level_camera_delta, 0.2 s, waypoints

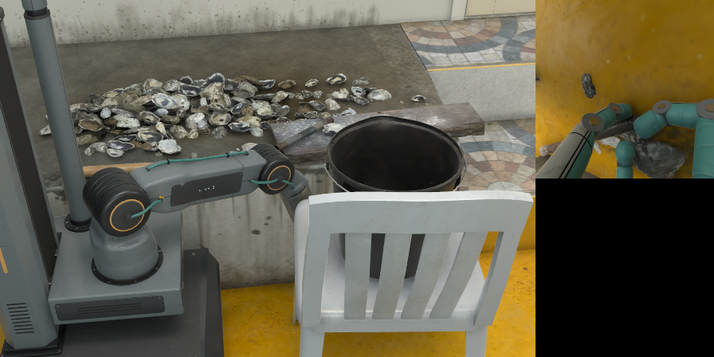R 211 1512 1474, 45 86 -24, -69 51 52, 10, tips 0 1 146, 17 9 109, -16 10 108. Camera 1526, -1 58 81, 100 2 0

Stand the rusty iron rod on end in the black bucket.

R486501511507503507504t500506497i500500500m500499500
